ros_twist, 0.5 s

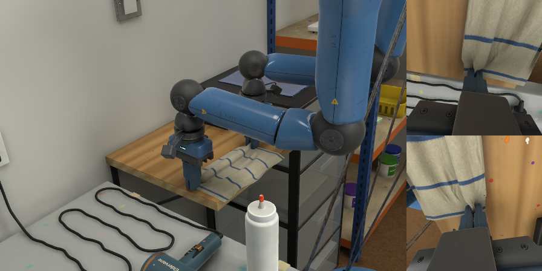R 377 19 14, 4 0 -100, 100 -5 4, 7. L 393 265 14, 4 0 -100, -100 5 -4, 3. Base. Camera -195 931 579, 57 -69 -44, -79 -60 -7

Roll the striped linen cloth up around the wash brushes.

right_twist: {linear: {x: 0.000, y: 0.000, z: 0.000}, angular: {x: 0.00, y: 0.00, z: 0.00}}
right_gripper: {position: 0.008}
left_twist: {linear: {x: 0.000, y: 0.000, z: 0.000}, angular: {x: 0.00, y: 0.00, z: 0.00}}
left_gripper: {position: 0.000}
cmd_vel: {linear: {x: 0.000, y: 0.000}, angular: {z: 0.000}}
